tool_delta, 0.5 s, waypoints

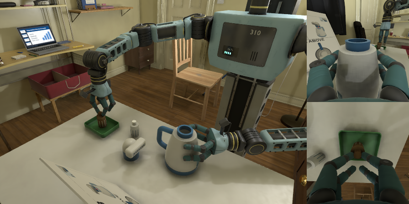R -210 436 646, 0 100 1, -84 0 55, 14, tips 18 -15 132, 19 15 131, -19 10 130, -19 -12 130. L 108 421 442, -100 0 0, 0 1 100, 69, tips 18 42 131, 19 -44 131, -19 -56 131, -19 56 131. Base. Camera 522, 0 52 85, 100 -1 0

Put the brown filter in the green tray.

R500500510501501500510t500493500i500507500m500507500r500494500 L500499501500500498486t500473496i499541491m498539498r499464499 B500500500
